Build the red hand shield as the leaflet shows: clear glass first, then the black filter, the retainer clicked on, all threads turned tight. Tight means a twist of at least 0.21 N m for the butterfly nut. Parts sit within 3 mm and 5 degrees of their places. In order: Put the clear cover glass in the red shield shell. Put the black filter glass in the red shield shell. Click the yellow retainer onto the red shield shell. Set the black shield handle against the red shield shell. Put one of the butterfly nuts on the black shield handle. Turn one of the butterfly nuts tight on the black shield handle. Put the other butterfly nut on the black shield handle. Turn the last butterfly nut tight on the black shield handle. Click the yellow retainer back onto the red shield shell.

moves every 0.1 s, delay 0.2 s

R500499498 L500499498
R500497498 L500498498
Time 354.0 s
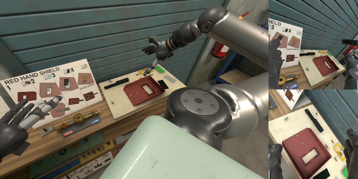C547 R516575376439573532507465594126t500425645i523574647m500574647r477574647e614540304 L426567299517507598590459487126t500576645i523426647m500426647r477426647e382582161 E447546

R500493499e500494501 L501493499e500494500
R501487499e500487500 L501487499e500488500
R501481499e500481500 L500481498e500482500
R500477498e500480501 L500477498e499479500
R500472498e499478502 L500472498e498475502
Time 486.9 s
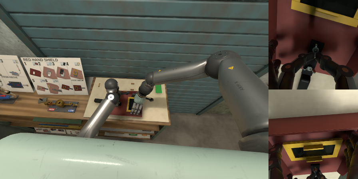C558 R500681334470596498494496400126t500424645i523574646m500574647r477575647e576563315 L468679336501600504509504400000t500512645i523423645m500497646r477423645e435633255 E504557

L500499499512501495500
Rt500504501 L500499499512501496500m500499500
L500499500508500498500t500500499m500499500
L500499500503500499500t500502500m500497500
R501508498 L500500501t500507500i500492496m500491500r500492496
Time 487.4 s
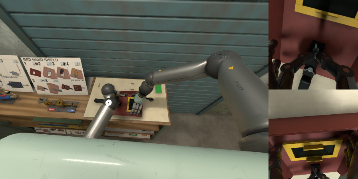C558 R500681334471596498494496400126t500424645i523574646m500574647r477575647e576563315 L468678337508598520509519402002t500514645i523423645m500495647r477423645e439634243 E504557

Lt500511499i500486492m500487500r500484491
Ri500492504 Lt500515499i500486492m500485500r500483491
Li500487492m500486500r500487492
Lt500509500i500490493m500489500r500490492
Lt500504500i500491493m500493500r500495496
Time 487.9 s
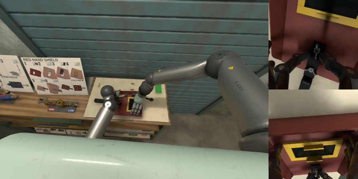C558 R500681334470596498494496400126t500425645i523575646m500574647r477575647e576564315 L468678337508597522509522403023t500524645i523411639m500483646r477409638e440634241 E504557

R501507497i500491503 Lt500501500i500493495
L495499507t500499500
Rt500503502 L490498516500501500500t500498500r500496496
L493498520
L500499520
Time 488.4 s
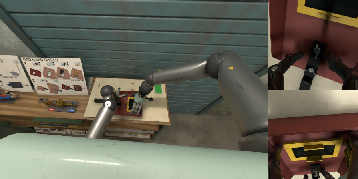C558 R500681334471596498494496400126t500424645i523574647m500574647r477575647e576563315 L467678338508597522509522403041t500532645i523398630m500472646r477400632e441634242 E504557

L508500517
L514500513t500497500r500498498
Ri500492502 L518500504t500496500
L521500495
L518500487r500497498
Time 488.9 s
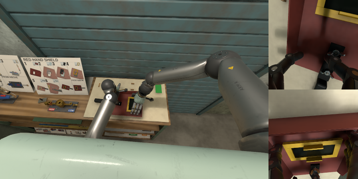C558 R500681334471596498494496400126t500424645i523574647m500574647r477575647e576563315 L468678347509597522508521403041t500531645i523398629m500472646r477401633e445633250 E504557

L513500482
L504501480t500503501r500496496
Ri500491503 L494501481t500504501r500497497
L486501486t500505501
Rt500504501 L481501494t500505501
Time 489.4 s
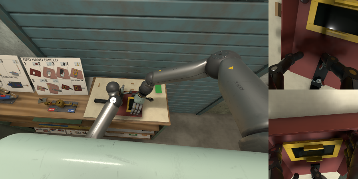C558 R499681334470595498494496400126t500424645i523574646m500574647r477575647e575563315 L475678342509597522508522403035t500525644i523398629m500472646r477400631e442634247 E504557

L481500503t500505501
L483500510
R502508498t500504501 L490500516t500501500
Ri500491504 L497499519
L505500519t500494499
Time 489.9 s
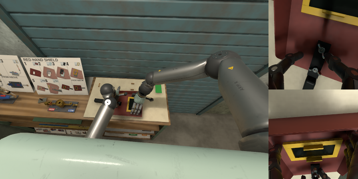C558 R500681334470595498494496400126t500424645i523574646m500574647r477575647e576564315 L467678340509597522508521403043t500533646i523398629m500472646r477398629e443634243 E504557

R501508497 L512500516t500490498
Rt500505502 L518500508t500487498
L522500499t500486498
Rt500506503i500492503 L520499491t500486498
L514499486t500486498
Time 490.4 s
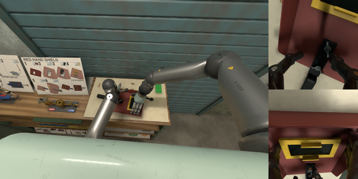C558 R500681335471596497493495400126t500423644i523573647m500574647r477575647e576564315 L470678347509597521508520402048t500538645i523398629m500472646r477398629e445633250 E504557

L505499484t500487498
Rt500507503 L496500482t500497500
Ri500493502 L488500486t500504501
Rt500507503 L482500493t500506501
L482500502
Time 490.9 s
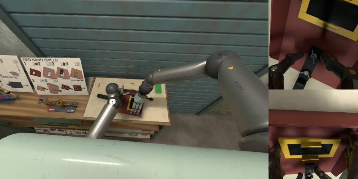C558 R499681334470595497493495400126t500423644i523573647m500574647r477575647e575564315 L474678340508597522508521403034t500524644i523398629m500472646r477398629e441634245 E504557

L484500509
L490499515
R501507495t500508503 L496499518
L505500516
R501508495 L512499512
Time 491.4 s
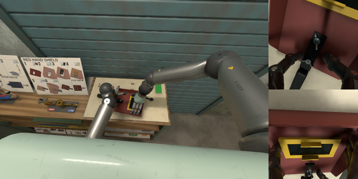C558 R500681334470596498493495400126t500423645i523574647m500574647r477575647e576564315 L466678342509597522508521403039t500529645i523398629m500472646r477398629e443634244 E504557

L517499505
R501508495i500493503 L520500498
L522500490
R499507496t500509504 L520500484
L509498483
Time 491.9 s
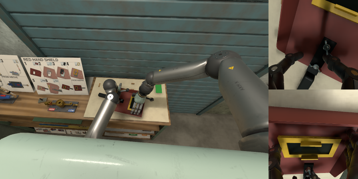C558 R501681334471596498493496400126t500423644i523575646m500574647r477575647e577563315 L471678347508597522508521403039t500529644i523398629m500472646r477398629e445633250 E504557

L497499482
Ri500491503 L487500486
L482500492
Ri500490503 L481500501
Rt500509503 L483500508
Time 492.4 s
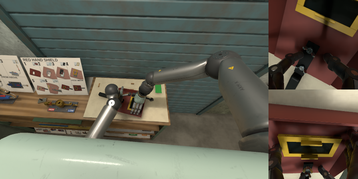C558 R500681334470596498493496400126t500424645i523575646m500574647r477575647e576563315 L473678339508597522508522403040t500530645i523398629m500472646r477398629e441634244 E504557

Ri500490504 L488500515
L495500518
L503500517
R499508495i500489504 L510499513
L516499506
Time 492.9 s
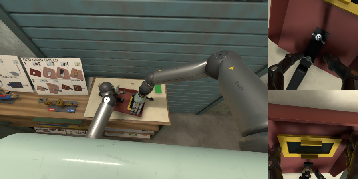C558 R500681334471596498493496400126t500424645i523575646m500574647r477575647e576564315 L466678344509597522508521403040t500530645i523398629m500473646r477398629e444634246 E504557

R499507495i500488504 L519500498
L518501491
R499507495i500488504 L514500485
Rt500510504 L507500481
Ri500488504 L499500481t500502501
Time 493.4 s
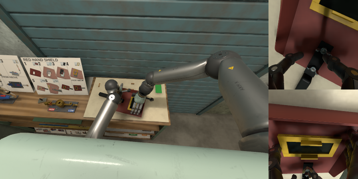C558 R500681334471596498493496400126t500424645i523575646m500574647r477575647e576563315 L473678346508597522508521403038t500528644i523398629m500472646r477398629e444633250 E504557

L489500486t500501500
Ri500487504 L483500492
L482500500
Rt500511504 L484500508
L490500508
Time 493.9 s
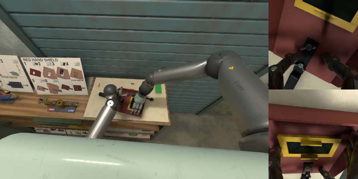C558 R500681334471596498493496400126t500423645i523575646m500574647r477575647e576564315 L471678338509597522508522403041t500530645i523398629m500472647r477398629e441634242 E504557

R500508496
hold
Rt500511504i500486505
R499507495
Rt500512504 L501498497
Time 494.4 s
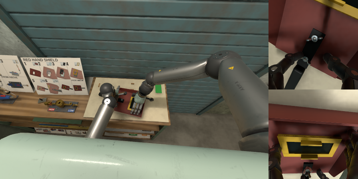C558 R500681334471596498493496400126t500424645i523575646m500574647r477575647e576564315 L467678341509597522508521403040t500530645i523398629m500472647r477398629e443634243 E504557

L503497494t500499500m500501500
Ri500485505 L502493495t500496500m500504500
L500488498m500505500e490499509
L500490499500502501500t500496500m500505500
L502496497499505503500t500496500m500505500
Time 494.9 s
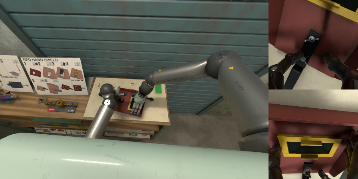C558 R500681334471596498493496400126t500424645i523575646m500574647r477575647e576563315 L467677339508597522508521403038t500529645i523398629m500473646r477398629e441634242 E504557

Ri500484505 L502500496499506503500t500496500m500505500
L501500496499506503500t500496500m500505500
L502500495499506503500t500496500m500505500
L501500496499506503500t500496500m500505500
Rt500513505 L501500496499506503500t500496500m500505500
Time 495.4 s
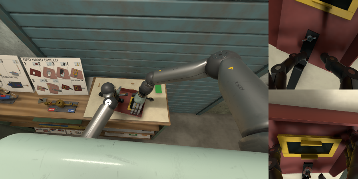C558 R500681334471596498493496400126t500424645i523575646m500574647r477575647e576564315 L468675338506598520499521402025t500523645i523398629m500480646r477398629e435634246 E504557

L501500496499506503500t500496500m500505500
Ri500483505 L501500497499504502500t500496500m500505500
Lt500496500m500505500
Lt500496500m500505500
Lt500496500m500505500
